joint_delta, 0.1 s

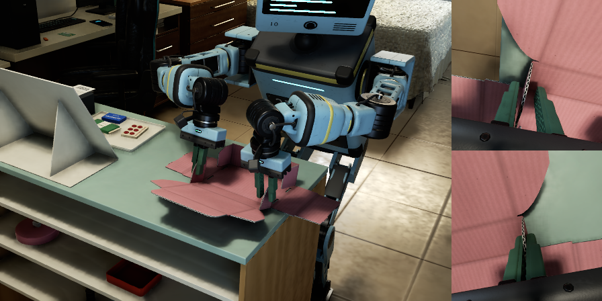R joints 126 19 -80 82 76 -94 64, 629 -81 51, 24 -2 -97, -6 -100 0, 2. L joints 130 13 -85 55 93 -103 38, 643 127 52, -12 3 -99, -7 -100 -2, 22. Torso joints 259. Base. Camera 1686 597 726, -78 -44 -44, -50 86 3

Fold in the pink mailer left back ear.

R498531486599428526565498 L500502504505508485505500 B500500500
